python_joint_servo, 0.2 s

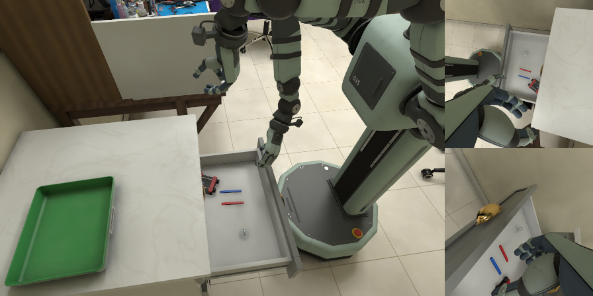R joints 117 -6 33 123 9 38 -73, 396 17 147, 42 -18 -89, 19 98 -10, 56, tips 13 4 106, 18 71 106, 4 74 105, -10 75 102. L joints 150 -11 0 66 -43 -65 -159, 581 54 514, 67 -39 -63, 57 -26 78, 26, tips 13 -20 105, 20 -58 105, 5 -58 105, -8 -34 55. Torso joints 618. Camera 596 516 851, -7 -62 -78, -99 13 -1
right.servo_j([2.050, -0.101, 0.582, 2.147, 0.160, 0.662, -1.274])
right.gripper.move(0.056)
right.move_thumb(0.013, 0.004, 0.106)
right.move_index(0.018, 0.071, 0.106)
right.move_middle(0.004, 0.074, 0.105)
right.move_ring(-0.010, 0.075, 0.102)
left.servo_j([2.624, -0.186, -0.006, 1.160, -0.756, -1.126, -2.777])
left.gripper.move(0.026)
left.move_thumb(0.013, -0.020, 0.105)
left.move_index(0.020, -0.058, 0.105)
left.move_middle(0.005, -0.058, 0.105)
left.move_ring(-0.008, -0.034, 0.055)
torso.move(0.618)

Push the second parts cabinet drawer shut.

right.servo_j([2.026, -0.188, 0.589, 2.275, 0.206, 0.801, -1.340])
right.gripper.move(0.045)
right.move_thumb(0.013, 0.007, 0.104)
right.move_index(0.018, 0.061, 0.105)
right.move_middle(0.004, 0.063, 0.105)
right.move_ring(-0.010, 0.064, 0.102)
left.servo_j([2.618, -0.186, -0.005, 1.154, -0.754, -1.128, -2.777])
left.move_index(0.020, -0.058, 0.106)
left.move_middle(0.005, -0.059, 0.106)
